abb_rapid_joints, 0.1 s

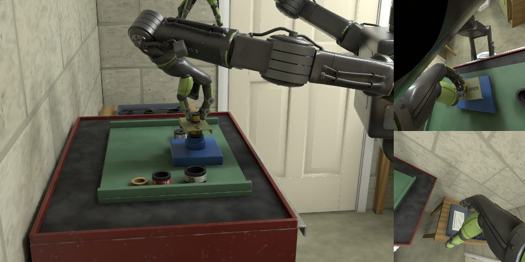R joints 116 34 -78 79 -100 94 -136, 563 -175 272, 0 0 -100, 100 0 0, 96, tips 15 -12 123, 21 106 124, 4 106 125, -13 107 122, -28 104 102. L joints 105 34 -98 50 134 -115 -112, 506 261 113, 1 -1 -100, 75 67 0, 13, tips 16 -33 124, 24 -61 125, 6 -61 125, -10 -42 56, -22 -42 51. Torso joints 399. Base. Camera 324 1300 431, 16 -93 -32, -99 -17 0
T_ROB_R: MoveAbsJ [115.9,33.8,-78.0,79.0,-100.3,93.8,-136.1], vmax, fine, tool0;
T_ROB_R: g_MoveTo 96.0;
T_ROB_R: Set_thumb [14.9,-12.0,123.1];
T_ROB_R: Set_index [21.1,105.6,124.2];
T_ROB_R: Set_middle [3.9,106.3,125.3];
T_ROB_R: Set_ring [-12.6,106.7,121.6];
T_ROB_R: Set_little [-28.2,104.4,102.2];
T_ROB_L: MoveAbsJ [104.9,34.1,-97.9,50.2,133.5,-115.1,-112.2], vmax, fine, tool0;
T_ROB_L: g_MoveTo 13.3;
T_ROB_L: Set_thumb [15.9,-32.9,123.6];
T_ROB_L: Set_index [24.3,-61.1,124.7];
T_ROB_L: Set_middle [6.3,-61.1,124.8];
T_ROB_L: Set_ring [-9.9,-42.4,55.9];
T_ROB_L: Set_little [-21.8,-41.5,50.7];
Set_torso [399.4];
Set_base [0.0,0.0,0.0];

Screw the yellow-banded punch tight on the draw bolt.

T_ROB_L: MoveAbsJ [105.0,34.0,-98.0,50.0,133.4,-115.3,-112.0], vmax, fine, tool0;
T_ROB_L: g_MoveTo 0.0;
T_ROB_L: Set_thumb [16.4,-37.4,122.6];
T_ROB_L: Set_index [23.8,-58.6,124.2];
T_ROB_L: Set_middle [6.3,-58.6,124.3];
T_ROB_L: Set_ring [-10.2,-41.7,56.3];
T_ROB_L: Set_little [-21.4,-41.5,50.6];
